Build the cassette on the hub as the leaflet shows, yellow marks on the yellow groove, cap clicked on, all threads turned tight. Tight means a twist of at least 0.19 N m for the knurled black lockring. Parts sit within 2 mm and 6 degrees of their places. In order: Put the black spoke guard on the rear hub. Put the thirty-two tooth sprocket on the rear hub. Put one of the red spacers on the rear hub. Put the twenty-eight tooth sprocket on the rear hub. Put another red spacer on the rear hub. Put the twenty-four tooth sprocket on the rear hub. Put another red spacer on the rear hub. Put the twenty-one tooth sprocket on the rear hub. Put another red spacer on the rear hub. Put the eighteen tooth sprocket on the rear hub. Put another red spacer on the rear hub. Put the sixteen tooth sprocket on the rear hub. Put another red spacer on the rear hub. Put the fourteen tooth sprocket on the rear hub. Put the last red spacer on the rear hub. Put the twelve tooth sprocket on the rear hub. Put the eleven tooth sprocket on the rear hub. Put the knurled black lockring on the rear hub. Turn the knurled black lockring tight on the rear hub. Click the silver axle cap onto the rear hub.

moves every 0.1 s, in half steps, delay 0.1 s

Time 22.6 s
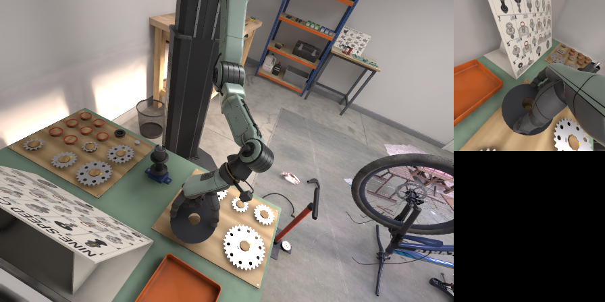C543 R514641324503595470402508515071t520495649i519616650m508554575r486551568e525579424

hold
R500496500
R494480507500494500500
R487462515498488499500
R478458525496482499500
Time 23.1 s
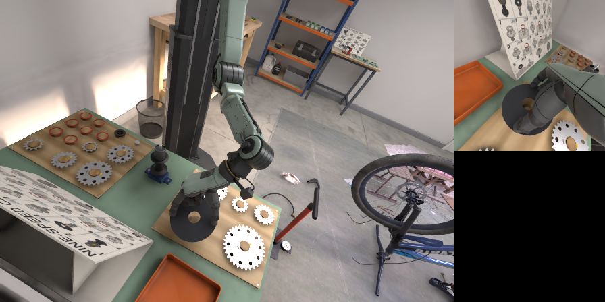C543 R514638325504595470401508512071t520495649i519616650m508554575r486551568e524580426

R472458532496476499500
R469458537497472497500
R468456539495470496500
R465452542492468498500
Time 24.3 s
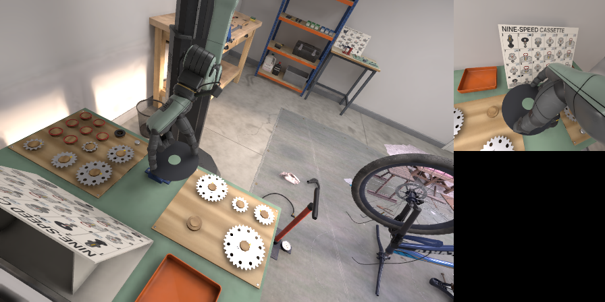C543 R492610353533590472418512444071t520495649i519616650m508554575r486551568e508597463

R451498557494468498500
R456504552494470498500
R465514542497474497500
R475524528499482498500
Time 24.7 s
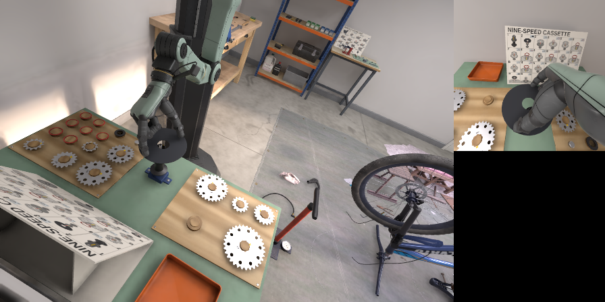C543 R482610365541588476435511425071t519495649i519616650m508554575r486551568e506598472

R488530513
R497528503
hold
hold
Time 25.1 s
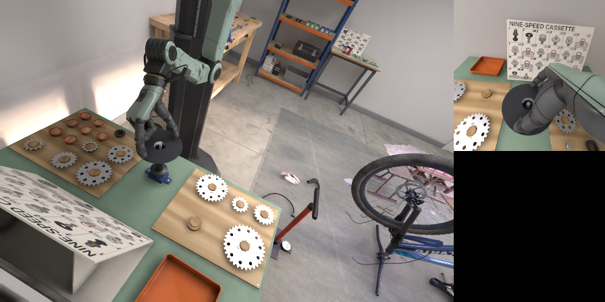C543 R480616367544587479439511421071t519495649i519616650m508554575r486551568e507599476

hold
hold
R500504500
R499510502498500499500
R499510502
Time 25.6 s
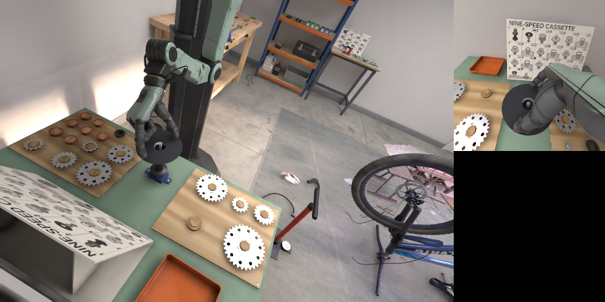C543 R480617367543587478439510421071t519495649i519616650m508554575r486551568e507599477

R500506500
R502504501
R503502503
R503500505
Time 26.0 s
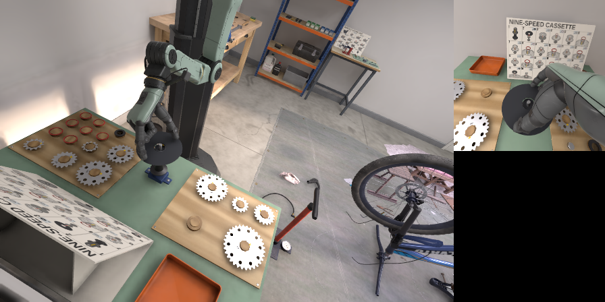C543 R480618368543587478439510421071t519495649i519616650m508554575r486551568e508599477

R503500505
R503502503497500503500
R503502503492500506500
R503502505490500507500
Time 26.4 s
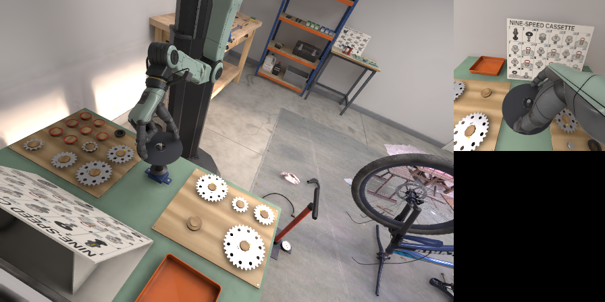C543 R480618368541588475439506421071t520496649i519616650m508554575r486551568e509599480

R503502505490500507500
R501502502
R500504500498500501500
hold
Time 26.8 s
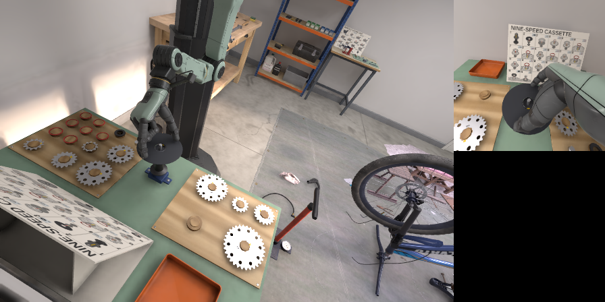C543 R480618368538588471439500421071t520496649i519617650m508554575r486551568e511599484

hold
R500498500
hold
hold
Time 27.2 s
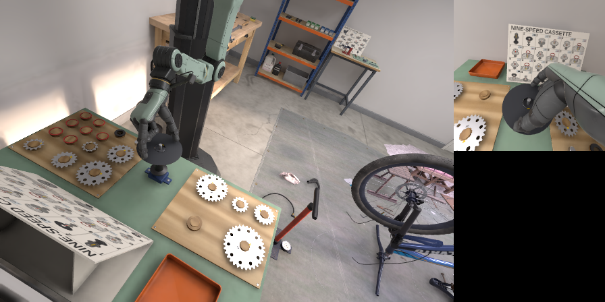C543 R480619368538588471439500421071t520496649i519617650m508554575r486551568e511599484

hold
R500502500
R500508500
R500510500
R500510500
R500510500
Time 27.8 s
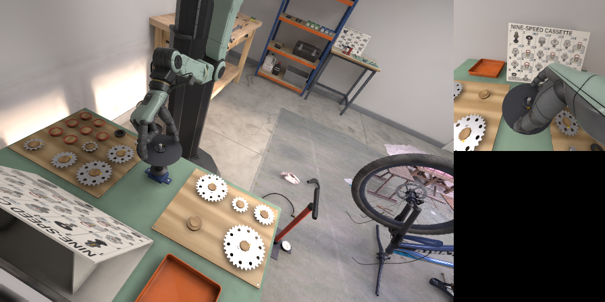C543 R480620368538588471439500421071t520496649i519617650m508554575r486551568e511599484

R500510500
R500512500
R500512500
R500510500
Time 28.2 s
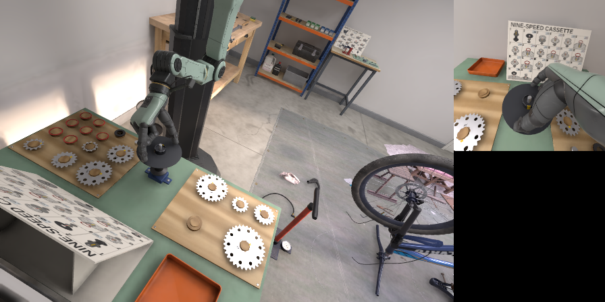C543 R480622368538588471439500421071t520496649i519617650m508554575r486551568e512599485

R500510500
R500510500
R500510500
R500510500
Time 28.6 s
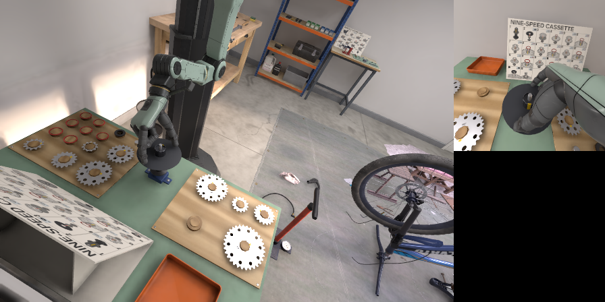C543 R480625368538588471439500421071t520496649i519617650m508554575r486551568e512599485

R500510500
R500508500
hold
hold
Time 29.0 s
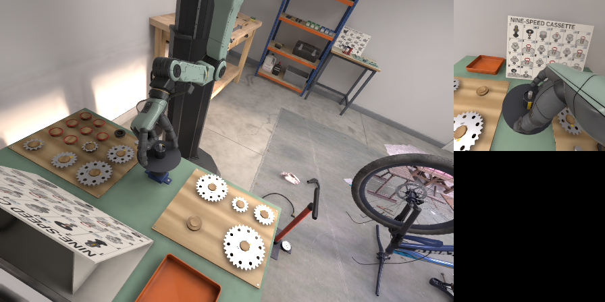C543 R480627368538588471439500421071t520496649i519617650m508554575r486551568e512599486

hold
Rt500508501i501491501m500500501
Rt500501501i501498501m500499506r500499505
Rt500494500i500506500m500499507r500498510
Rt500491499i500509499m500498510r500499509
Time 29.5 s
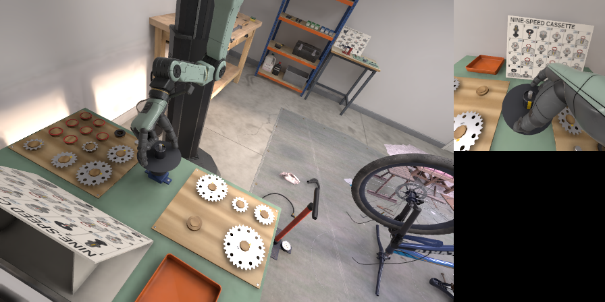C543 R480627368538588471439500421070t520496649i520616650m508553579r486550570e512599486

Rt500491498m500499509r500499507
Rm500500507
Rt500499500
Rr500500501
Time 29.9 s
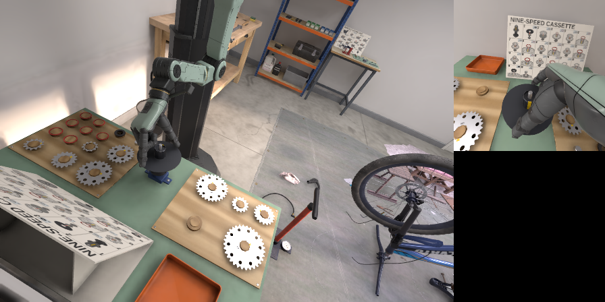C543 R480627368538588471439500421082t520487647i520623649m508552589r487549579e512599486

hold
hold
hold
R500478500t500506501i500496501
R503456497t500507502i500495502m500500499
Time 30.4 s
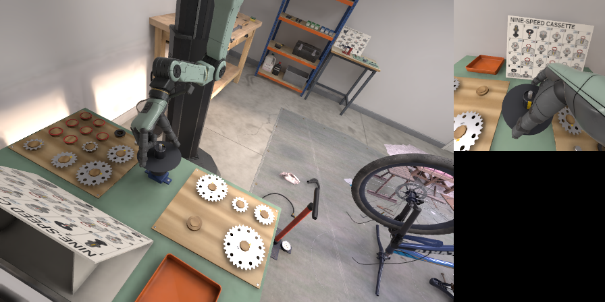C543 R480625368538588471439500421081t520487647i520622649m508552590r487549580e512599485

R521448485500502500500t500517504i500486503m500500497r500500497
R542454470500506500500t500501500i500501499m499500500r500499500
R562474455502508501500t500503501i500497501m500500501r500500499
R578494445500508500500t500493498i500507498r500500502
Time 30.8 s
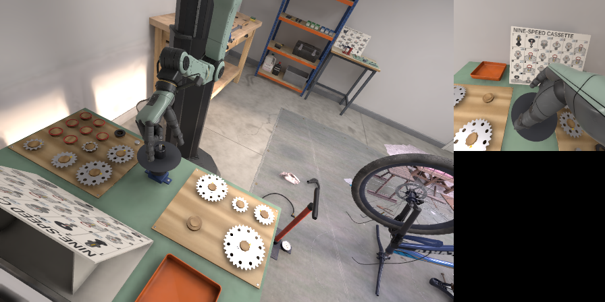C543 R489616362536588469435500424069t520496650i520616651m507552589r487548579e510599481

R583508440500510500500
R583516442500510500500r500500501
R580522443500510500500
R578528445500510500500
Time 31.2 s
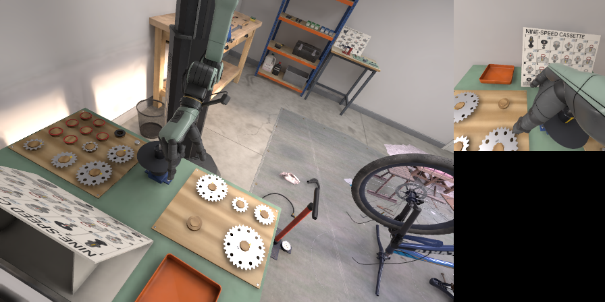C543 R505619351534588467430500428072t519493649i520614651m508552590r487548580e510599476

R578532445498510499500
R578534445498510499500
R578536445500510500500
R578536445500508500500
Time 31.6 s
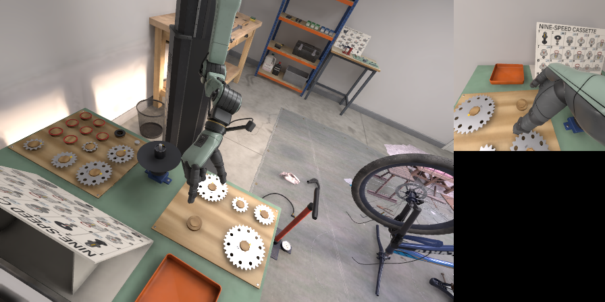C543 R524627336530588464424500435072t519492649i520614652m508552590r487548580e514597463

R577536447501508498500
R575536446501510498500
R576534444500510500500
R575534446500510500500
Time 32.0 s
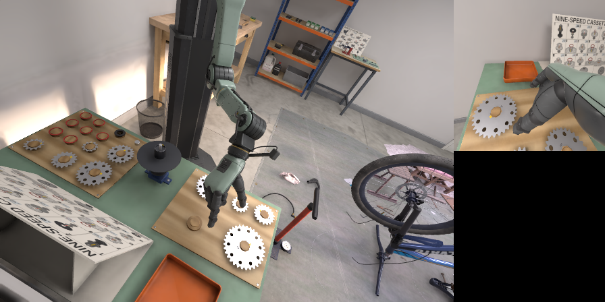C543 R539634326529588463420500440072t519492649i520614652m508552590r487548580e520594452

R572534450500510500500
R567534454500508500500
R549536466500506500500
R526536480500504500500
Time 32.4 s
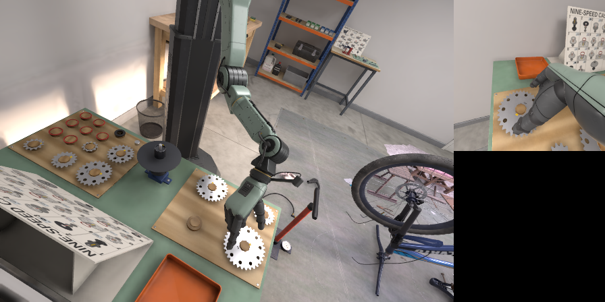C543 R555642315526588461416500446072t519492649i520614652m508552590r487548580e530586438

R510524493
hold
hold
hold
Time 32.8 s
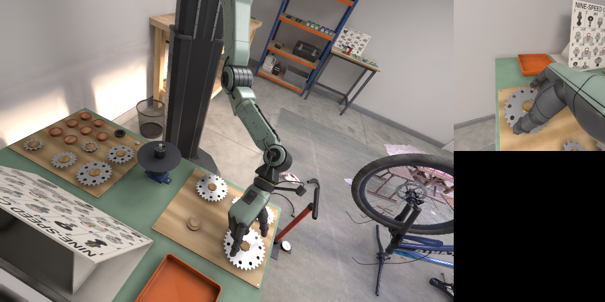C543 R557646313525588461415500447072t519492649i520614652m508552590r487548580e533583433

hold
hold
R498500499
R499500498
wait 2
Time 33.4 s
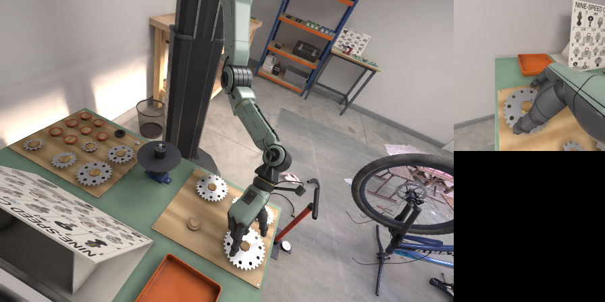C543 R557646313525588461415500447072t519492649i520614652m508552590r487548580e533583433

hold
Rt500497500i500509498
Rt500495499i500511497
hold
hold
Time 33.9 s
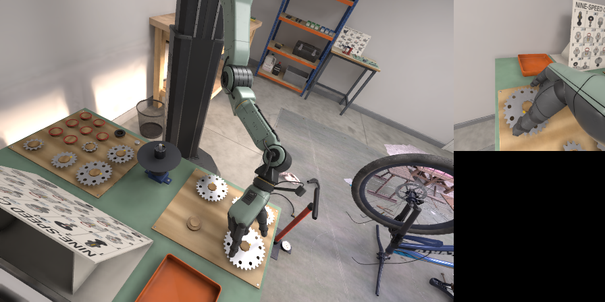C543 R557646313525588461415500447078t519489648i520619650m508552590r487548580e533583433

hold
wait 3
Rt500502501i499497501
Rt500504501i499495501
Rt500504501i500495501
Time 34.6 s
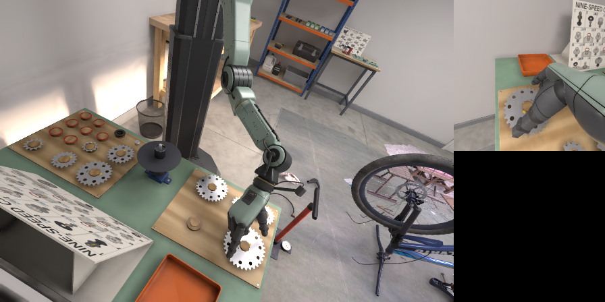C543 R557646313525588461415500447080t519489648i519622649m508552590r487548580e533583433

Rt500507502i500494502m500500499r500500499
Rt500499500i501500500m500500501r500500499
Rt500501500i500501500m500500501r500501500
Rm500500501r500500501
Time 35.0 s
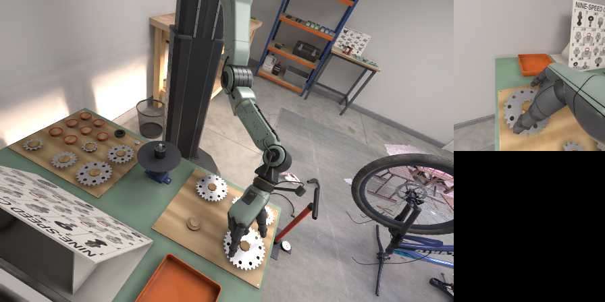C543 R557646313525588461415500447075t519492649i520619650m508552590r487548579e533583433

hold
Rm500500499
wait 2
R499514502
R499526502
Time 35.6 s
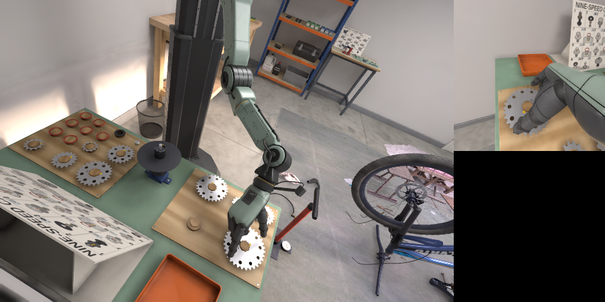C543 R557646313525588461415500447074t519493649i519620650m508552589r487548580e533583433

R499526502
R500518500
R500510500
R500504500500502500500
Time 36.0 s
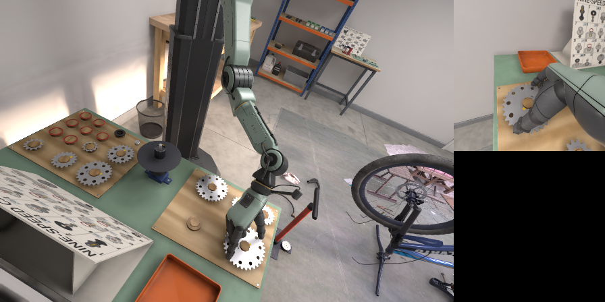C543 R557651313525588461415500447075t520493649i519620650m508552589r487548580e533582432

Ri500499500
hold
Rt500502500i500498500
Rt500505500i500495500
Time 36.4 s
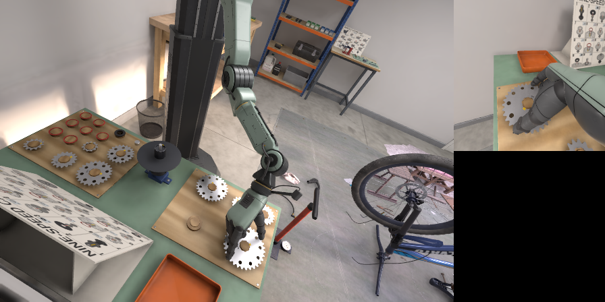C543 R557651313525588460415500447075t520492649i520620650m508552589r487548580e534582431

Ri500494500
Rt500505500i500494500
Rt499505500i499494500
Rt499505500i499498500
R499502502t499505501i500493501r500500499
Rt499513502i500486502m500500497r500500497
Rt500521502i501478502m500500496r500500496
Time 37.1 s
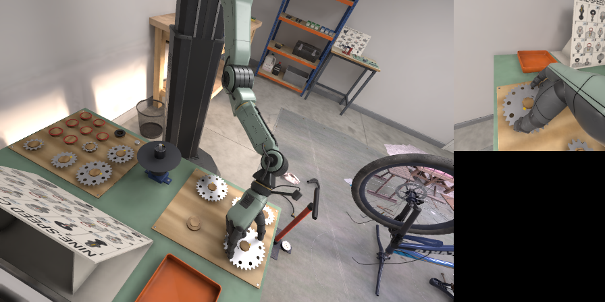C543 R557652313525588460415500447068t520497649i520615649m508552589r487548580e534582432

Rt500522501i501477501
Ri501477501m500500496r500500496
Rm500500496
Rm500500496r500500497
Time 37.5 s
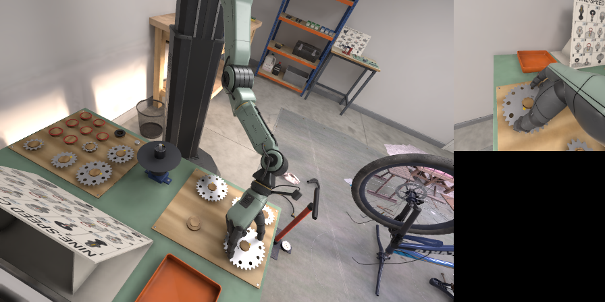C543 R557651313525588460415500447067t521497649i520614650m508553584r487548575e534582432

Rm500500496r500501497
hold
Rm500500496r500501497
hold
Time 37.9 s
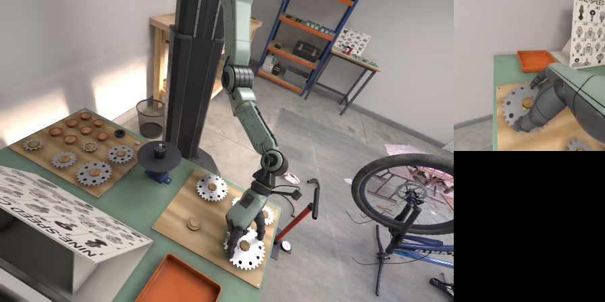C543 R557652313525588460415500447067t521497649i520614650m508553580r487549572e534582432

R500500500m500501497r500501497
R500492500
R500480500
R500468500r500502499
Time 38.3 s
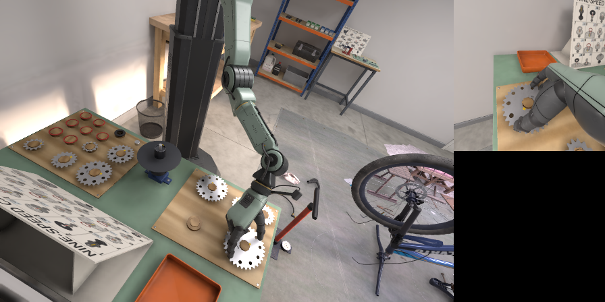C543 R557651313525589460415500447068t520497649i520614650m508553576r486550568e533582432

R500468500
R500480500
hold
hold
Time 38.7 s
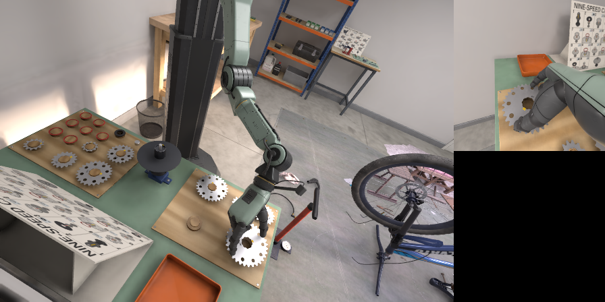C543 R557645313525588460415500447068t520497649i520614650m508554576r486552567e533583433

R488482507500496500500
R472462519500490500500
R454460531501486498500
R443464540501482498500
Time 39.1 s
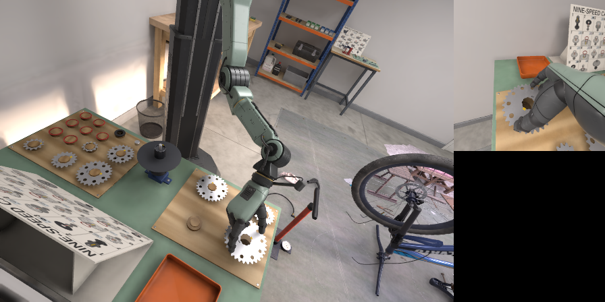C543 R553641316527588462418500443068t520497649i520614650m508554576r486552567e528588440

R433466546502478499500
R426464548502476499500
R424462549502476499500
R423460551502476499500
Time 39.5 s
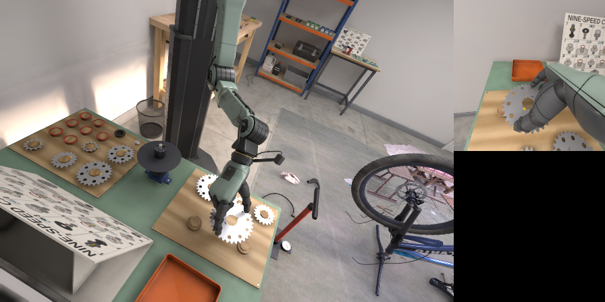C543 R538633326534589468429502430068t520497649i520614650m508554576r486552567e517594453

R421460553502474499500
R421460551502474499500
R423460551502476499500
R423462551503476497500
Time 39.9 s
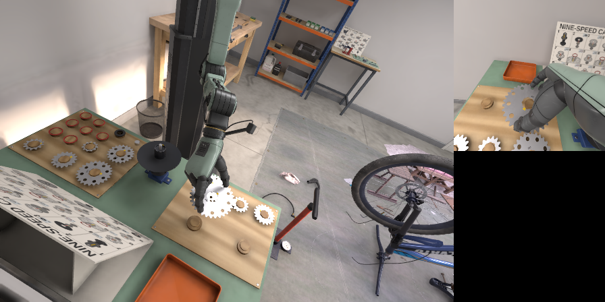C543 R521623338540589477443504418068t520497649i520614650m508554576r486552567e511597463

R421462551503474497500
R421460551502474499500
R421464551504474499500
R421468551504474499500
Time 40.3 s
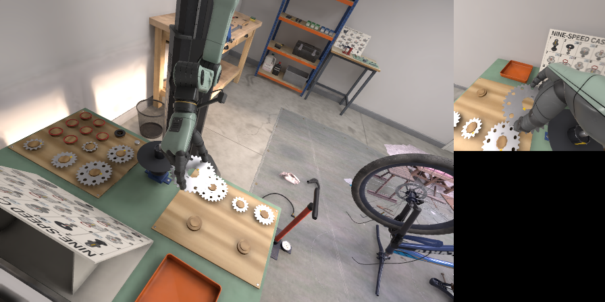C543 R504615350545588486461505408068t520497649i520614650m508554576r486552567e506597465

R419474552505474497500
R417484554505474497500
R426498548504478499500
R442514538504482499500
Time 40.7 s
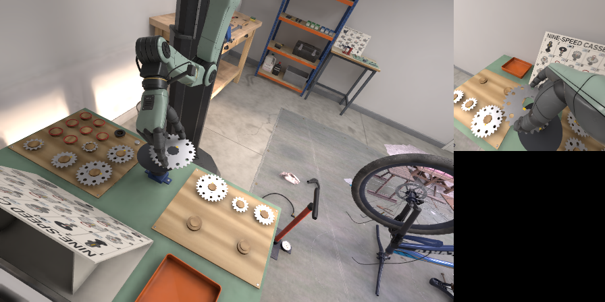C543 R489610361547588495477507403068t520497649i520614650m508554576r486552567e500596463

R463524523504488499500
R485530510
R498524501
R500510500
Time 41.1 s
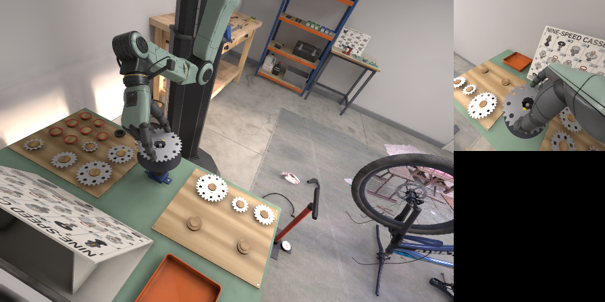C543 R480616367548588502486509401068t520497649i520614650m508554576r486552567e497596463

hold
hold
hold
R500502500
R502506501501502498500
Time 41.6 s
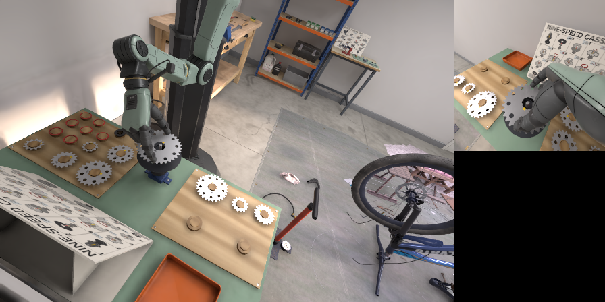C543 R480616367548588502486509401068t520497649i520614650m508554576r486552567e497596463

R501508502
R499506502
R499502502
R501500502
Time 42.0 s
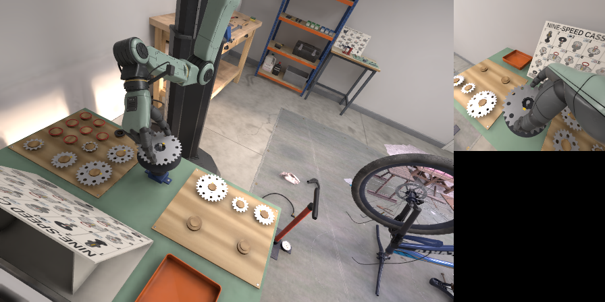C543 R480618367549587502485510402068t520497649i520614650m508554576r486552567e498596464

R501498504
R501498504
R501500504493500502500
R500500506489500503500
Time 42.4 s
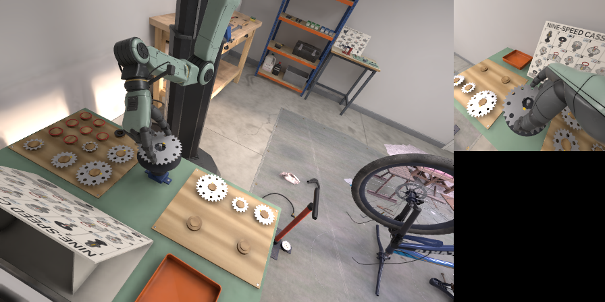C543 R480618368548588501485509401068t520497649i520614650m508554576r486552567e499597466

R500500506487500501500
R500500506487500501500
R499502502
R500502500498500501500
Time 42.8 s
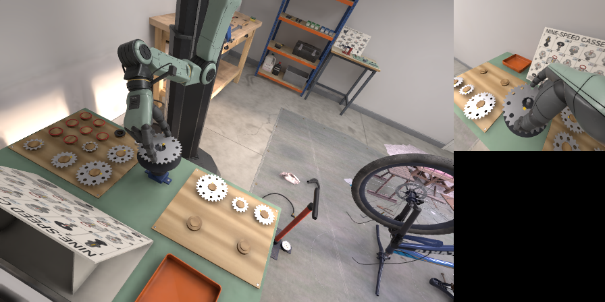C543 R480618368547588493485500401068t520498649i520615650m508554576r486552567e501597469

hold
hold
hold
hold
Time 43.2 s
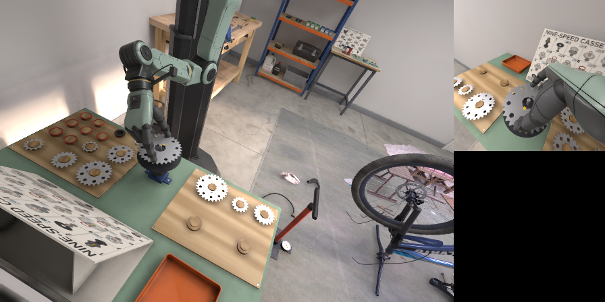C543 R480619368547588492485499401068t520498649i520615650m508554576r486552567e501598470

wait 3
R500500500
R500504500
R502508501
R502510501
R499510502
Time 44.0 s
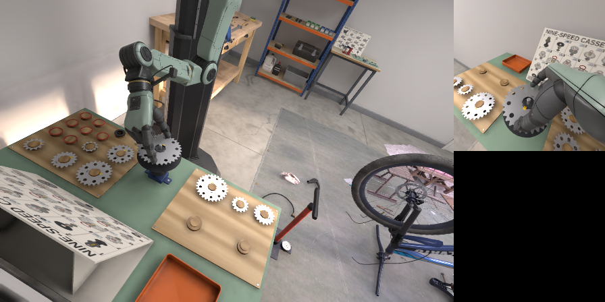C543 R480620368547588492485499401068t520498649i520615650m508554576r486552567e501598470

R499510502
R500510500
R500510500
R500508500
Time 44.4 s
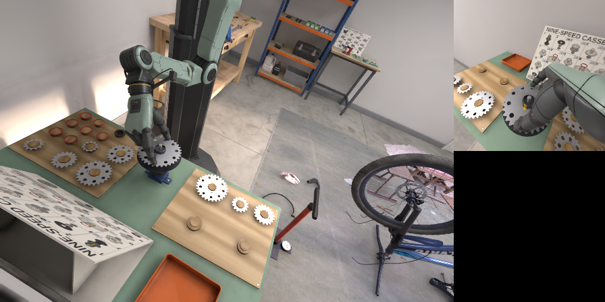C543 R480622368547588492485499401068t520498649i520615650m508554576r486552567e502598471

R500508500
R500510500
R500510500
R499508502
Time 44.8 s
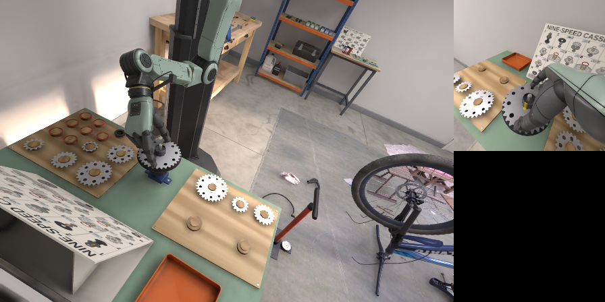C543 R480624368547588492485499401068t520498649i520615650m508554576r486552567e502598471

R499508502
R500508500
hold
hold
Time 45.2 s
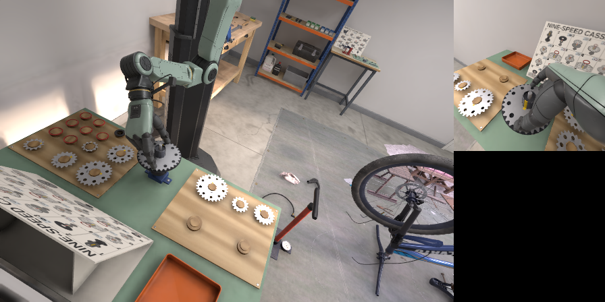C543 R480627368547588492485499401068t520498649i520615650m508554576r486552567e502598471

Rt500521501i501481501
Rt500518502i500483502
Rt500509502i500493502m500499504r500499502
Rt500498501i500503501m500498508r500498505
Rt500493499i500506499m500499511r500497508
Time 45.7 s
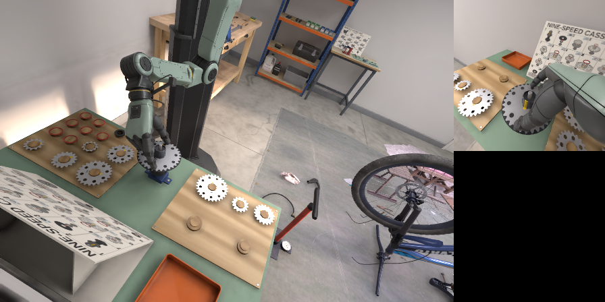C543 R480626368547588492485499401067t520498650i520615651m508552580r487551570e502598471

Rt499490498i500507499m500499509r500499506
Rt499491498i500508498m500501506r500499507
Rr500499505
hold
